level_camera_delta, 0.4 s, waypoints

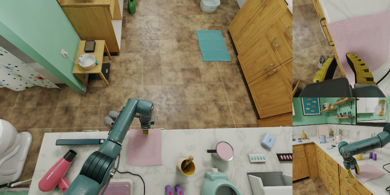R -3 773 85, 0 94 -33, -2 -33 -94, 31. Base. Camera 775, 0 93 36, 100 0 0

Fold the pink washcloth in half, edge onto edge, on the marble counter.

R498500493497500500475 B500500500
